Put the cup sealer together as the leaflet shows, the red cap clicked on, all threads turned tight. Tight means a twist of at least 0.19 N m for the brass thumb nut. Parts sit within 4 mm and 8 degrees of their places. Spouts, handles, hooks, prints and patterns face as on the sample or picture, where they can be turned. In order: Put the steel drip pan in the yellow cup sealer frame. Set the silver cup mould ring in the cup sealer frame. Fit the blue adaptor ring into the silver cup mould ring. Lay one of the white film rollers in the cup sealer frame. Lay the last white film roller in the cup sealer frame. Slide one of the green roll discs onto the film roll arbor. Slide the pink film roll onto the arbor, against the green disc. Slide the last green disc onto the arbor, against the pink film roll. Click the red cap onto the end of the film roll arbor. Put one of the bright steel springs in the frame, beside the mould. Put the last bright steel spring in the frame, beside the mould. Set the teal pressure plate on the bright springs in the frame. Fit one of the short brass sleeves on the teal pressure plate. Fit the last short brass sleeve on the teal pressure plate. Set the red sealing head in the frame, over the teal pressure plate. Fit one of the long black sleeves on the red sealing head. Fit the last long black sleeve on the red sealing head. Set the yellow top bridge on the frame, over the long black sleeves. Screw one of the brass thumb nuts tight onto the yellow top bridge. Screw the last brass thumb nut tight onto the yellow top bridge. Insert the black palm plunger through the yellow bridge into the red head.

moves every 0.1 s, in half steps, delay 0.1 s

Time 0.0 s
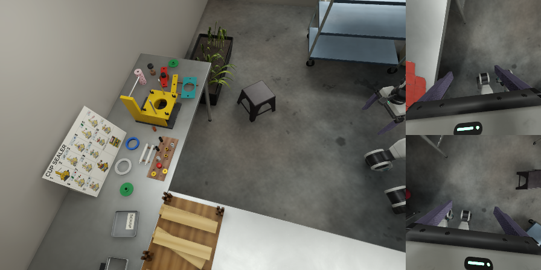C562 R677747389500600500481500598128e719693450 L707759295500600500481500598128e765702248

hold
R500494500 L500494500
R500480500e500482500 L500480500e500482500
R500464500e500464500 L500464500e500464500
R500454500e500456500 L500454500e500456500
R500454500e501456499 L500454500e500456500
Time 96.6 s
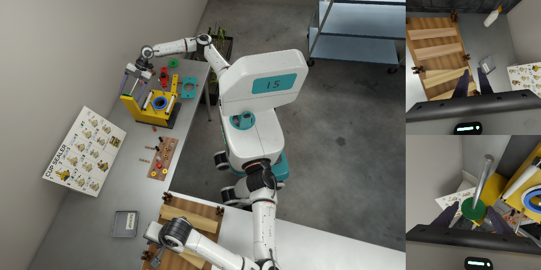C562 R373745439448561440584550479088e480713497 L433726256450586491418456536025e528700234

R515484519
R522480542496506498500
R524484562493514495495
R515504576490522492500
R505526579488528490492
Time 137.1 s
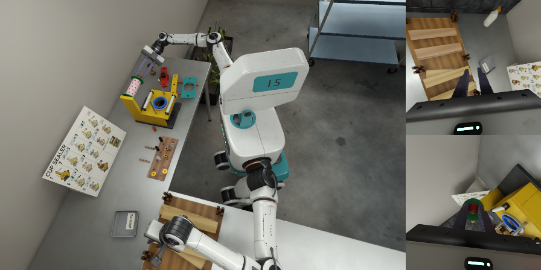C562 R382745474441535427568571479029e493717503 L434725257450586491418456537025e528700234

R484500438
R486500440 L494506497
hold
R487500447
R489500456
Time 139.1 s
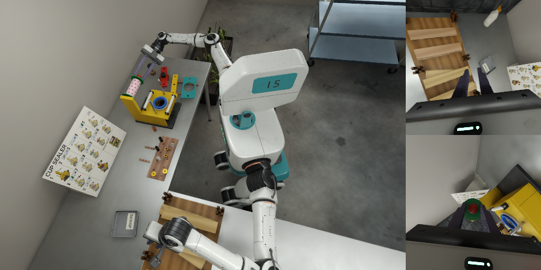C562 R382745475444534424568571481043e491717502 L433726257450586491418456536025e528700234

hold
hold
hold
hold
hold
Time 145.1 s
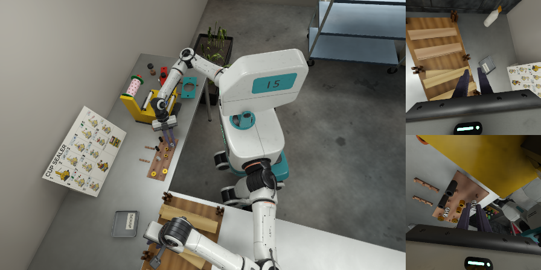C562 R428793386513586451597500525018e459721482 L433726257450586491418456536025e528700234

R500474500
R498450504
R498428510
R498412521e513464515 Le500500500
R494404532
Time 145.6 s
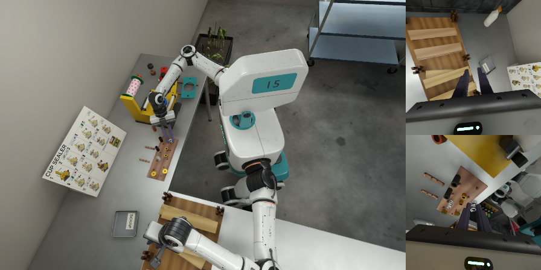C562 R428778389512587451597500525018e461715484 L433726257450586491418456536025e528700234

R493406539
R491410546
R489414556
R489420562
R487428569
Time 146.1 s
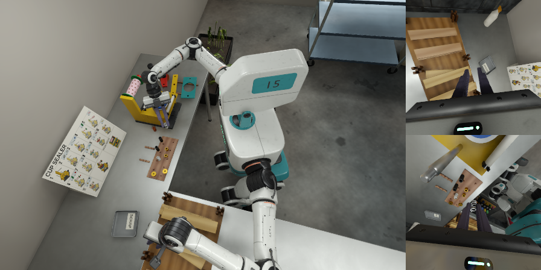C562 R425755401512586451597501525018e467710488 L433726257450586491418456536025e528700234

R485434576500498500500
R485440581
R485448587e518486511
R483456591e518490511
R485460593e511490506
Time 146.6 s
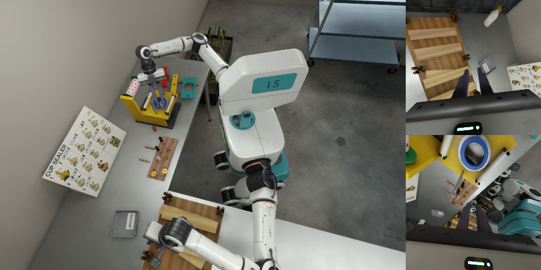C562 R421737426513586451597501526018e474707493 L433726257450586491418456536025e528700234

R483464594
R482466593
R485470581
R486474570
R486478564e500470494
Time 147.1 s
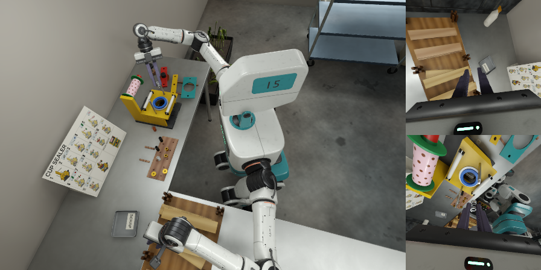C562 R417728450513586450597501526018e475705493 L433726257450586491418456536025e528700234

R487484563e506450495
R489492559e507450493
R493510536e506476497
R497520511
R499516501
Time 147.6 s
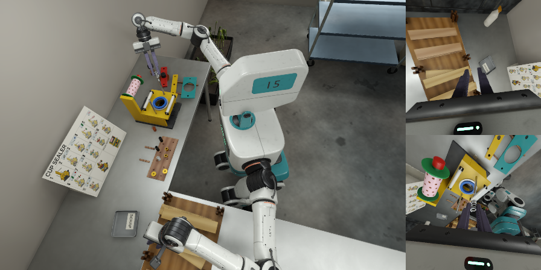C562 R415727461513586451597500526018e476696492 L433726257450586491418456536025e528700234

R500506500
hold
hold
hold
R500508500
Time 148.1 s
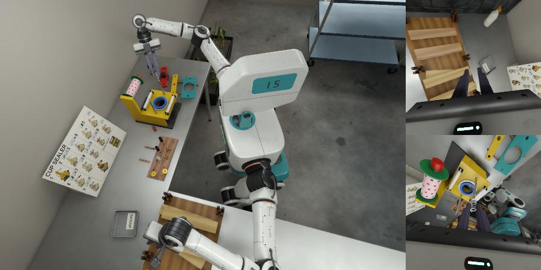C562 R415728461513586451597500526018e477697493 L433726257450586491418456536025e528700234

R499518501501498499500
R499522501
R500522500
R500524500
R500528500
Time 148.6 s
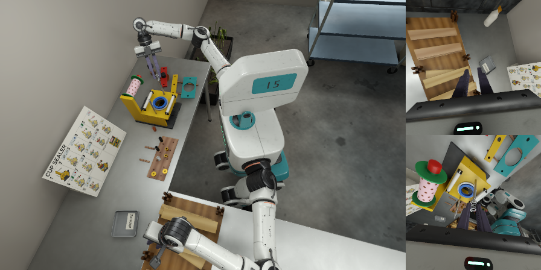C562 R415734461514587452596500527018e477699494 L433726257450586491418456536025e528700234

R500540500
R500554500
R500564500
R499568501
R499572501
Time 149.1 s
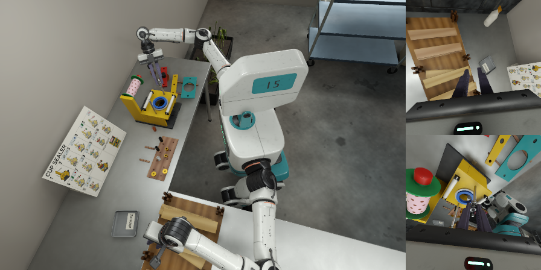C562 R415749461514587452596499527018e479705496 L433726257450586491418456536025e528700234

R500570500
R500562500
R500550500
R500534500e504500502
R500520500
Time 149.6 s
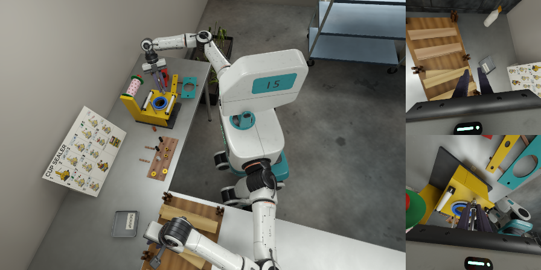C562 R415764461514587452596500527018e481709497 L433726257450586491418456536025e528700234

R500508500
hold
hold
hold
hold
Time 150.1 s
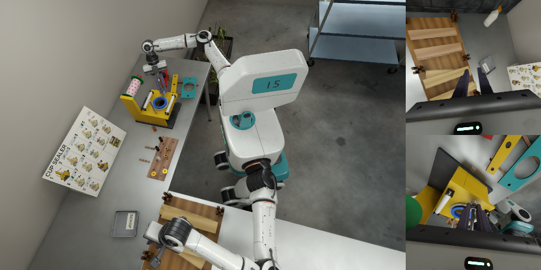C562 R415766462514587452596500527018e481708498 L433726257450586491418456536025e528700234

hold
hold
hold
hold
hold
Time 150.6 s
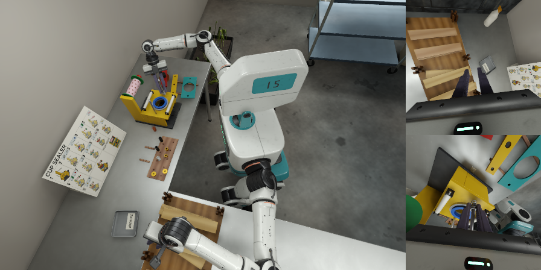C562 R415766462514587452596500527018e481708498 L433726257450586491418456536025e528700234

hold
hold
hold
hold
hold
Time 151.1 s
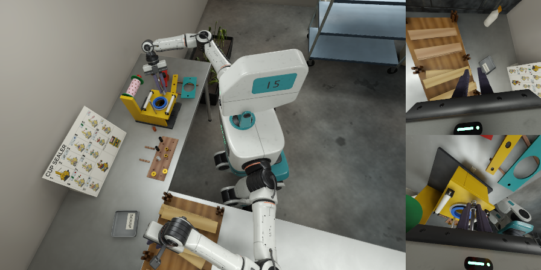C562 R415766462514587452596500527018e481708498 L433726257450586491418456536025e528700234

hold
hold
R500500500500500500514
hold
hold
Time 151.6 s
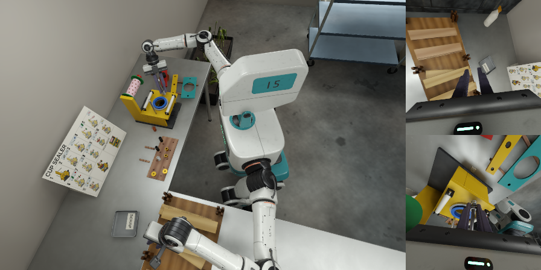C562 R415766462514587452596500527018e481708498 L433726257450586491418456536025e528700234

hold
hold
hold
hold
hold
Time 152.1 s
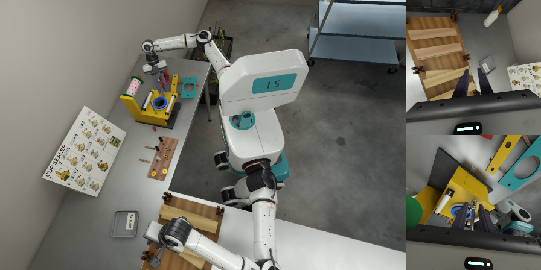C562 R415766462514587452596500527032e481708498 L433726257450586491418456536025e528700234

hold
hold
hold
hold
hold
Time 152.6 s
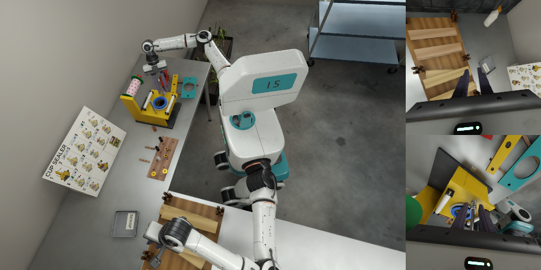C562 R415766462514587452596500527032e481708498 L433726257450586491418456536025e528700234

R500486500
R500472497
R504456478
R511450455
R517466427500498500500
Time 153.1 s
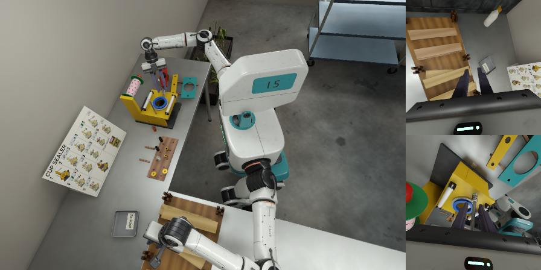C562 R416759458513587452596500527032e481707497 L433726257450586491418456536025e528700234

R521488405
R524498396
R525500394499498499500
R525500394e479484486
R525500394499498501500e477480483
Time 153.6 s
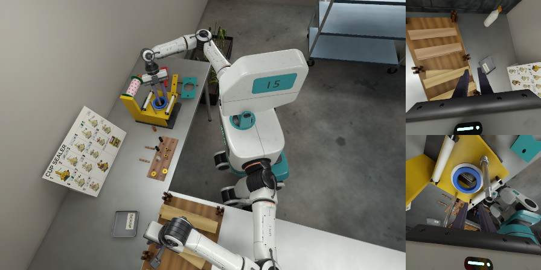C562 R422756429515587453596499528032e479705496 L433726257450586491418457536025e528700234

R525500394499498501500e474478480
R522502393
R515508394499498499500
R506514394
R493520395499498501500
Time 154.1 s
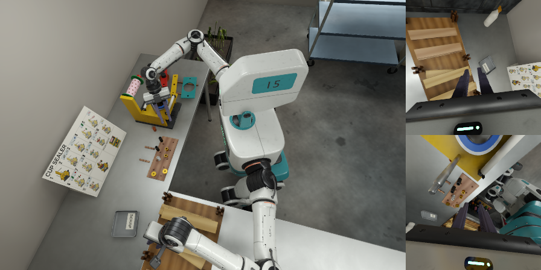C562 R427757400516587453595499530032e467699487 L433726257450586491418457536025e528700234

R482528397499498501503e439486436
R467538405497498500500e438490426
R456546413499498501500
R445550423499498501500
R441554432
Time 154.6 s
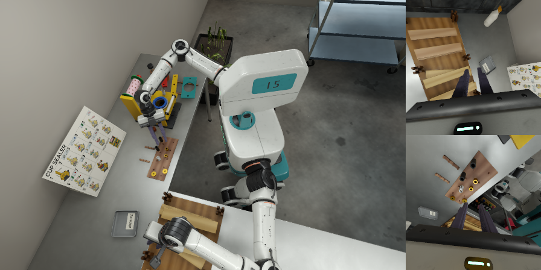C562 R418768374517587453594499533035e450698466 L433726257450586491418456536025e528700234

R447558451499500501500
R459554470
R477544486
R492532497
R497518500
